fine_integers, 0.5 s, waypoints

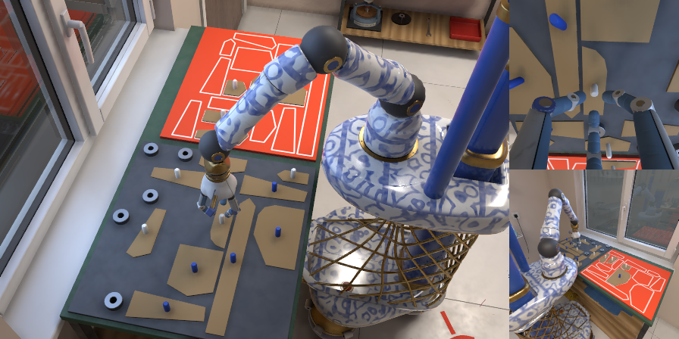R 470 258 78, -1 0 -100, 88 -47 0, 29, tips 0 -23 146, 20 11 146, -20 11 146. Base. Camera 229 1014 1233, 12 -61 -78, -98 -20 0
47005,25843,7764,26967,16103,-132,2947,0,-2272,14617,1970,1112,14616,-1996,1116,14646,0,0,0

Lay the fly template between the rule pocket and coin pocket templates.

46997,25899,6810,26999,16108,-128,2246,0,-1872,14617,1570,912,14616,-1596,917,14646,16,-32,1
